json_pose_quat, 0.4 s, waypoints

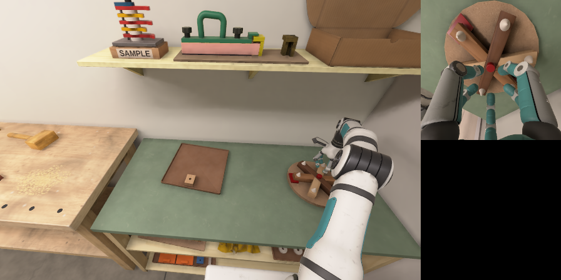R 660 -371 145, -5 -2 -100, -16 -99 3, 54, tips 0 -35 147, 33 -11 146, 21 28 146, -21 29 147, -33 -11 147. Base. Camera 28 191 831, 76 6 -65, 8 -100 0
{"arm": {"position": [0.660, -0.371, 0.145], "rotation": [0.012, 0.996, -0.083, -0.024], "gripper": 0.054, "thumb": [0.000, -0.035, 0.147], "index": [0.033, -0.011, 0.146], "middle": [0.021, 0.028, 0.146], "ring": [-0.021, 0.029, 0.147], "little": [-0.033, -0.011, 0.147]}, "base": [0.000, 0.000, 0.000]}

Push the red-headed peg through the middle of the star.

{"done": true}
